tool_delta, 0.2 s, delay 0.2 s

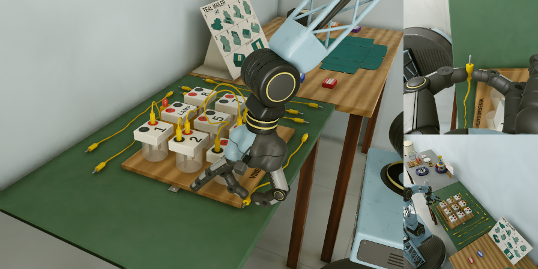R 97 536 669, -8 100 4, -87 -9 49, 5, tips 0 -17 157, 30 111 168, 0 11 160, -30 111 168. Base. Camera 598, 0 50 87, 100 0 0

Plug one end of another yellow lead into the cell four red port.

R524530413511498502495t500506498i500498501m500491496r500503498
